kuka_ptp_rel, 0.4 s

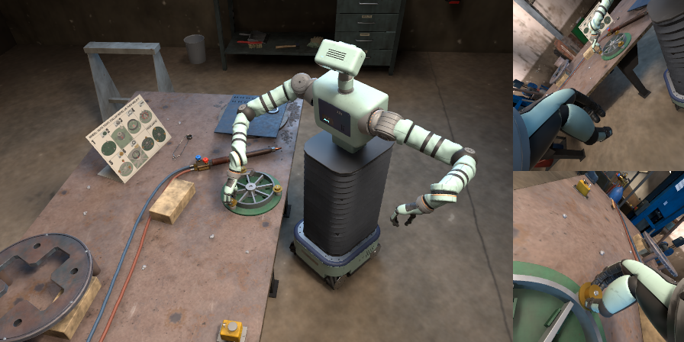R joints 62 45 -63 84 62 -60 58, 601 -146 58, -1 0 -100, 95 30 -1, 19, tips 13 24 104, 20 55 105, 5 56 105. L joints -33 74 51 102 145 -99 -26, 299 519 242, 0 0 -100, -64 77 0, 19, tips 13 -24 104, 18 -56 106, 3 -55 105. Torso joints 230. Base. Camera 1232 956 1361, -43 -61 -67, -78 63 -7

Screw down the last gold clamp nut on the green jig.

R: PTP_REL {A1 0.53, A2 -10.75, A3 3.23, A4 -3.61, A5 -3.03, A6 -36.89, A7 53.40}
R: GRIP(4.2)
L: PTP_REL {A1 -0.15, A2 -0.07, A3 0.23, A4 0.30, A5 -0.04, A6 0.02, A7 0.18}
L: GRIP(19.1)
